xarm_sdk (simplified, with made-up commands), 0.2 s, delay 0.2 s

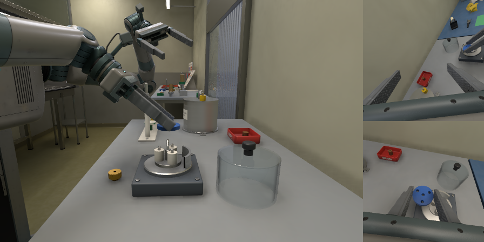R 665 -35 972, 71 26 -65, 34 -94 0, 55. L 600 262 1172, 81 -38 -44, -56 -74 -37, 128. Base. Camera 822 -513 1088, -25 94 -22, 97 25 0
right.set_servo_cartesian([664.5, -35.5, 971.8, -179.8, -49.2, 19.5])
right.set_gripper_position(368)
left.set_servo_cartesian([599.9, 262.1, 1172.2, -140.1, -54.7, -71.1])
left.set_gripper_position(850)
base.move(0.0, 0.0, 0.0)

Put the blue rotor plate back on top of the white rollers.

right.set_servo_cartesian([681.5, -90.8, 968.1, -180.0, -49.2, 18.4])
right.set_gripper_position(302)
left.set_servo_cartesian([600.0, 261.4, 1172.4, -140.2, -54.6, -71.1])
base.move(-0.1, 0.2, 0.0)
